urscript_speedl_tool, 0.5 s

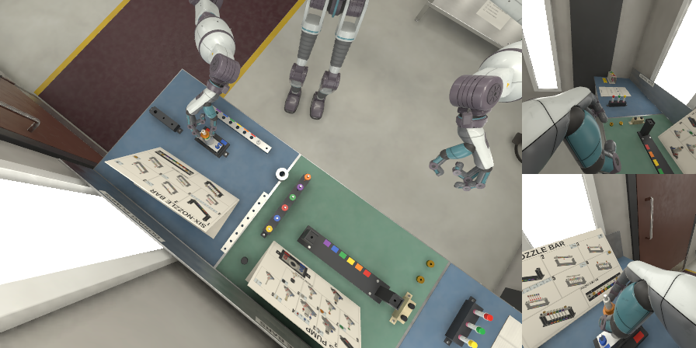R -232 1021 357, 8 73 -68, -99 0 -12, 19, tips 22 31 153, 23 85 154, 9 55 83. L 529 798 129, -37 77 -53, -82 0 57, 25, tips 24 -27 133, 25 -89 136, 9 -55 93. Base. Camera 2014, -1 98 18, 100 1 0

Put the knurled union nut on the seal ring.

speedl(in_tool([-0.004, 0.000, -0.022, 0.00, 0.00, 0.00]), a=5) # right
rq_move(205) # right
set_thumb([-0.001, 0.004, 0.001]) # right
set_index([-0.001, -0.003, 0.000]) # right
set_middle([-0.002, -0.002, 0.010]) # right
speedl(in_tool([0.000, 0.000, 0.000, 0.00, 0.00, 0.00]), a=5) # left
rq_move(203) # left
set_thumb([0.000, 0.000, 0.000]) # left
set_index([0.000, 0.000, 0.000]) # left
set_middle([0.000, 0.000, 0.000]) # left
set_base([0.000, 0.000, 0.000])
